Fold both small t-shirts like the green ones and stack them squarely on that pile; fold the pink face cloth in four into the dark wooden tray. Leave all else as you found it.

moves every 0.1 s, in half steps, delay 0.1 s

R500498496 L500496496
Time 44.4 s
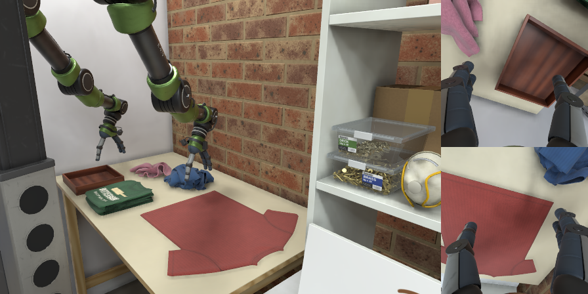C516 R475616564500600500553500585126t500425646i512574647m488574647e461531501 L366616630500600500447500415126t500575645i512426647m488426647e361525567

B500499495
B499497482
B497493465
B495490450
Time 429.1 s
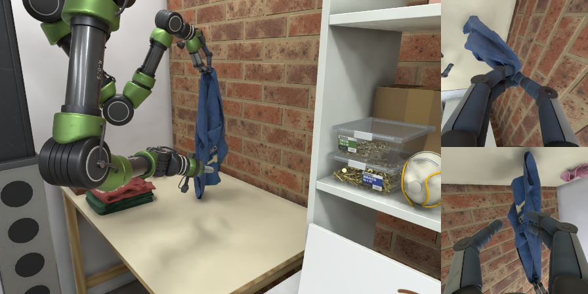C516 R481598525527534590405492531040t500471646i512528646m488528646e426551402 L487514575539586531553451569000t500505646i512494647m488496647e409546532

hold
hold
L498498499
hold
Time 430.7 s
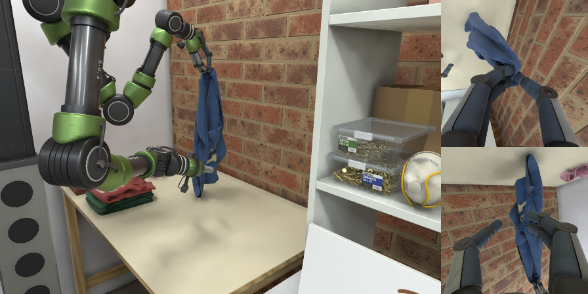C516 R481598525527534590405492531040t500471646i512528646m488528646e426551402 L487514575539587531553451569000t500505646i512494647m488496647e410546532

hold
hold
hold
hold
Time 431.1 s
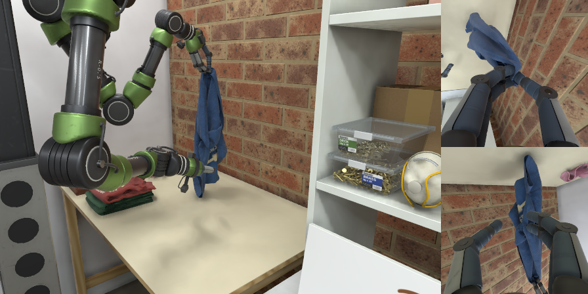C516 R481598525527534590405492531040t500471646i512528646m488528646e426551402 L487514575539587531553451569000t500505646i512494647m488496647e410546532

hold
hold
hold
hold
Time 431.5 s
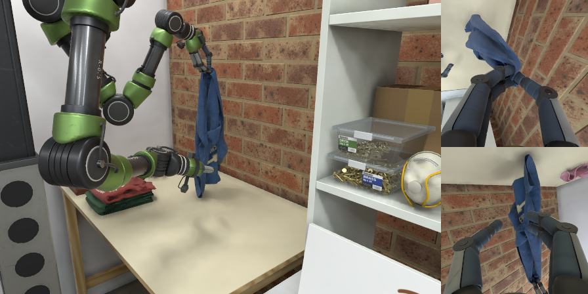C516 R481598525527534590405492531040t500471646i512528646m488528646e426551402 L487514575539587531553451569000t500505646i512494647m488496647e410546532

hold
hold
hold
hold
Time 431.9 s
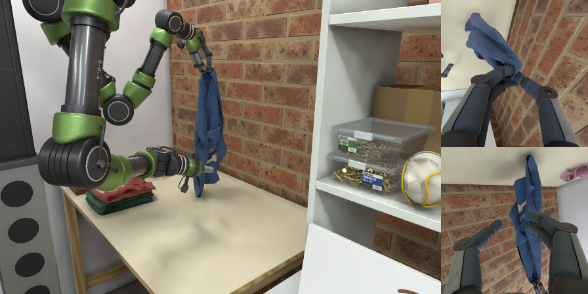C516 R481598525527534590405492531040t500471646i512528646m488528646e426551402 L487514575539587531553451569000t500505646i512494647m488496647e410546532

hold
hold
hold
hold
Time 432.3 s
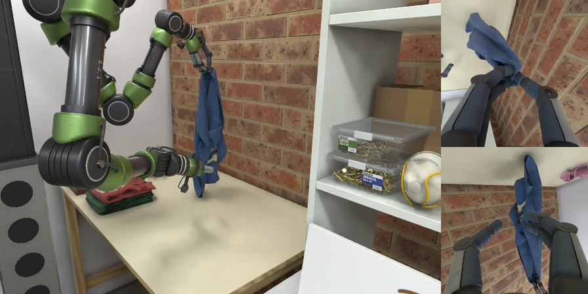C516 R481598525527534590405492531040t500471646i512528646m488528646e426551402 L487514575539587531553451569000t500505646i512494647m488496647e410546532

hold
hold
hold
hold
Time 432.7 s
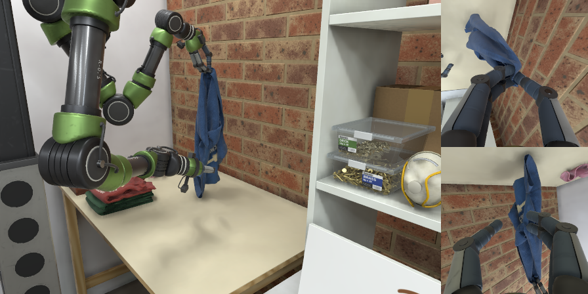C516 R481598525527534590405492531040t500471646i512528646m488528646e426551402 L487514575539587531553451569000t500505646i512494647m488496647e410546532

hold
hold
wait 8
R492510510496498499500t500503499i500498500m500498500
R486524520492496497500t500511497i500492498m500492498
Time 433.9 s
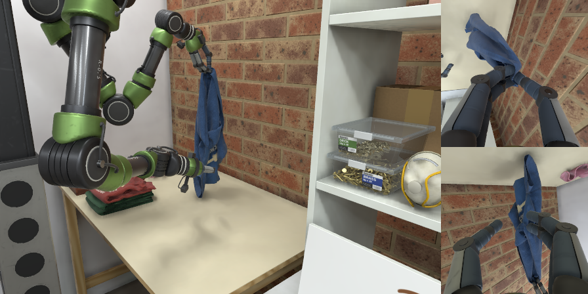C516 R481598525527534590405492531040t500471646i512528646m488528646e426551402 L487514575539587531553451569000t500505646i512494647m488496647e410546532

R481536534489494496500t500504499i500497500m500497500
R478544543485492494500t500512497i500491498m500491498
R475554550483492494500t500496502i500502501m500502501
R474560554481492495500m500502501
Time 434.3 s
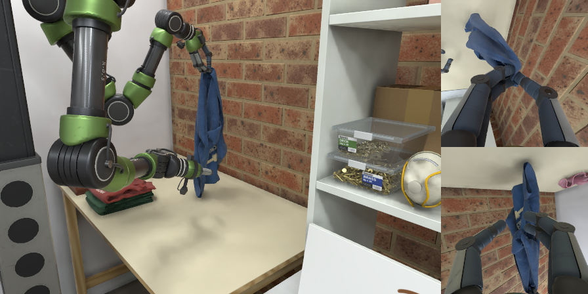C516 R479603530525538589404495529028t500478644i512523646m488523646e429552406 L487514575539587531553451569000t500505646i512494647m488496647e410546532

R473566556481492499500
R475568557480494501500
R478566554482496504500t500499500
R484560549482496504500
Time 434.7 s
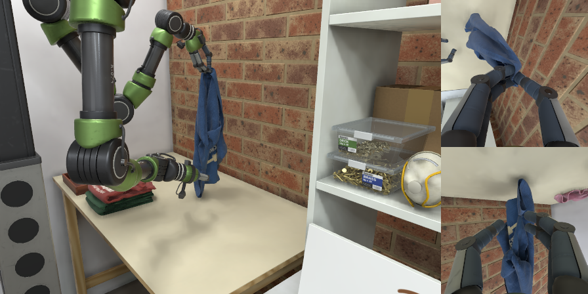C516 R475614539522547585403500525033t500474646i512525646m488525647e433555416 L487514575539587531553451569000t500505646i512494647m488496647e410546532

R487552542483498505500
R491544535486498503500
R494528523
hold
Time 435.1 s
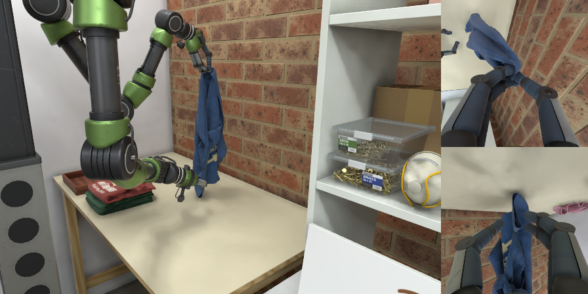C516 R473623546520555581403500524034t500474646i512525646m488525647e435557427 L487514575539587531553451569000t500505646i512494647m488496647e410546532

R497504503
hold
hold
hold
R501504509
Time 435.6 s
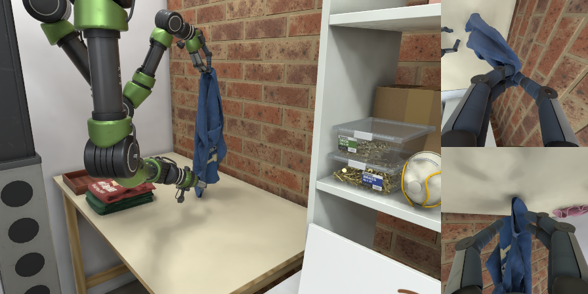C516 R472625548519557580403500523034t500474646i512525646m488525647e435557429 L487514575539587531553451569000t500505646i512494647m488496647e410546532

R504510518
R507516526500498500500
R509520533
R511524538498496499500
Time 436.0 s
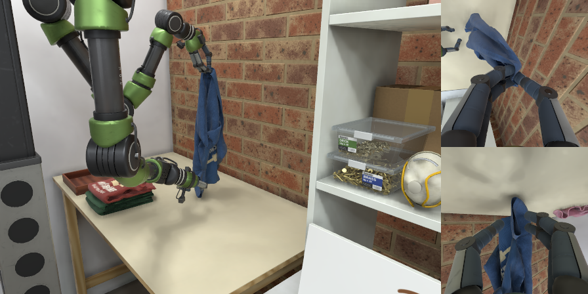C516 R473626550519557580403500523034t500474646i512525646m488525647e435557432 L487514575539587531553451569000t500505646i512494647m488496647e410546532

R512526543
R512528547498496499500
R511528551500496500500
R510526553499496502500
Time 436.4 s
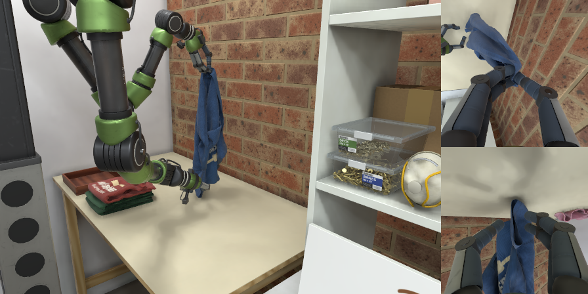C516 R475631557517557580402500521034t500474646i512525646m488525647e437557441 L487514575539587531553451569000t500505646i512494647m488496647e410546532

R509526550499496502500
R508522548500496500500
R508520543500496500500
R505516538500496500500
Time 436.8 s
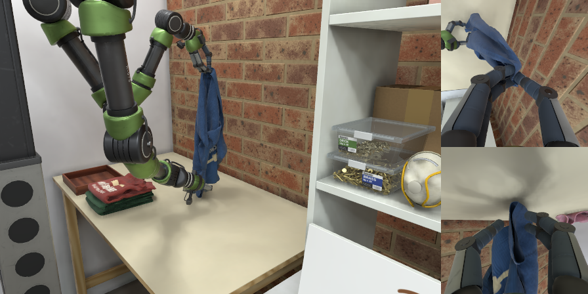C516 R477635566515557580402500519034t500474646i512525646m488525647e439555453 L487514575539587531553451569000t500505646i512494647m488496647e410546532

R503514531500496500500
R501508520
hold
hold
